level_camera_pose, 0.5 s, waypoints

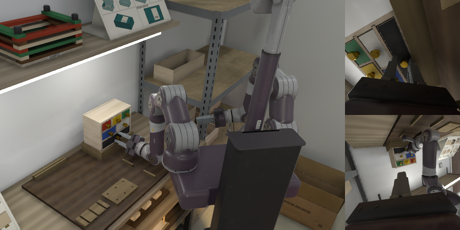R 192 831 1363, -97 25 5, -6 -1 -100, 0. L -180 952 1352, -83 -1 56, -32 82 -47, 30. Base. Camera 1042, 4 51 86, 100 -8 0
R548708591403525505494499400000 L455738588417499556468582453030 B500500500

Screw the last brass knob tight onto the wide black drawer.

R548708591403526505494499400000 L456738587417500556468582453030
